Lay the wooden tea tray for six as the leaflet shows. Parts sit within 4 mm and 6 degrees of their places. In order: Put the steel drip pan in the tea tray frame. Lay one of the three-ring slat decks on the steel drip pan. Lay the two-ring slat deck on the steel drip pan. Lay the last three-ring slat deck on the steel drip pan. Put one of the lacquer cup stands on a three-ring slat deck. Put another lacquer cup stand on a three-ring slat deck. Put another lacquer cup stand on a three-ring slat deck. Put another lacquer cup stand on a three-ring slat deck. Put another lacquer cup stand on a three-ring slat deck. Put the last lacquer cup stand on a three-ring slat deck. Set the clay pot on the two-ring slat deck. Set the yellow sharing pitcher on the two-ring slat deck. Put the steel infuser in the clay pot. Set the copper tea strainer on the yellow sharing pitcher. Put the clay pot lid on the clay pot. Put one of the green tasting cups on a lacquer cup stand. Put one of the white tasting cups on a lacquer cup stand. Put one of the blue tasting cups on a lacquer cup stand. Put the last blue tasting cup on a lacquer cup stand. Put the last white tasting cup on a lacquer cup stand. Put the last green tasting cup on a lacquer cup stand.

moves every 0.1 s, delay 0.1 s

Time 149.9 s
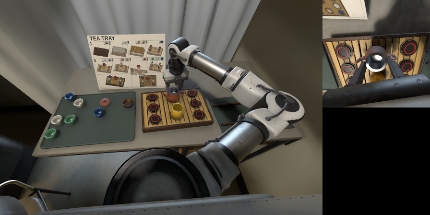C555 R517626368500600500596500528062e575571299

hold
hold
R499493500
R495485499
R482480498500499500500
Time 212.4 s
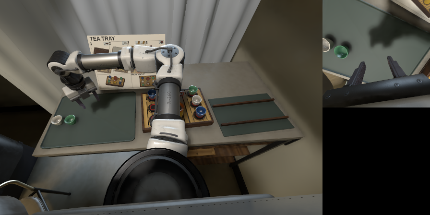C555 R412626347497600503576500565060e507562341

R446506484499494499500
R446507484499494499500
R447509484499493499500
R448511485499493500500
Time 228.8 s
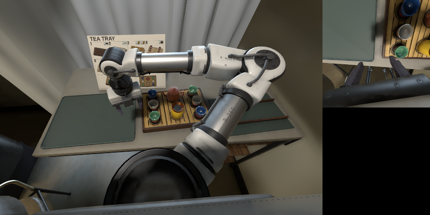C555 R466612328500600500593499537078e558551316

R479495496
R490499498
hold
hold
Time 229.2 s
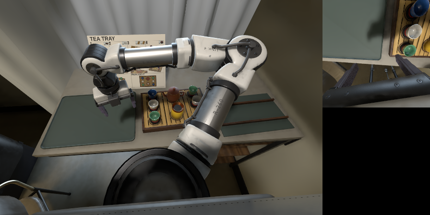C555 R458609327501600500593499537109e548547322

hold
hold
hold
hold
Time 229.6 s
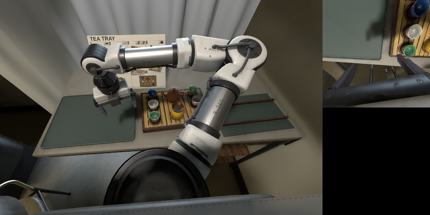C555 R458609327500600500593500537110e548547322

hold
hold
hold
hold
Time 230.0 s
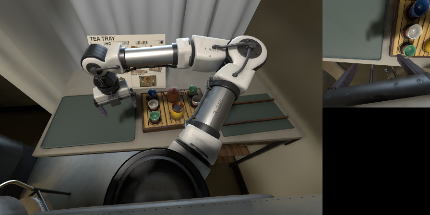C555 R458609327500600500593500537110e549547322

done
